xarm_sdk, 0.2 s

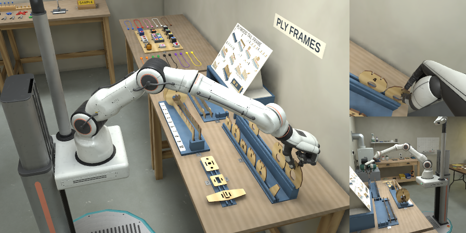R 802 -335 166, 10 -1 -100, 99 -8 10, 3, tips 21 49 177, 22 85 179, 9 62 105, -14 57 94, -30 55 85. Base. Camera 101 -1164 1051, 21 80 -56, 97 -26 0
arm.set_servo_cartesian([802.2, -335.4, 165.6, 174.3, 0.1, 85.6])
arm.set_gripper_position(17)
arm.move_thumb(21.2, 49.0, 176.6)
arm.move_index(22.3, 84.5, 178.6)
arm.move_middle(9.0, 61.5, 105.2)
arm.move_ring(-14.0, 57.4, 93.5)
arm.move_little(-30.0, 55.3, 84.5)
base.move(0.0, 0.0, 0.0)

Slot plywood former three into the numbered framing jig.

arm.set_servo_cartesian([803.1, -333.2, 165.3, 174.3, 0.1, 85.6])
arm.set_gripper_position(20)
arm.move_thumb(21.7, 48.3, 176.6)
arm.move_index(22.1, 84.6, 178.6)
arm.move_middle(8.8, 61.9, 104.9)
arm.move_ring(-14.1, 57.5, 93.5)
arm.move_little(-29.6, 55.4, 84.6)
base.move(0.0, 0.1, 0.0)
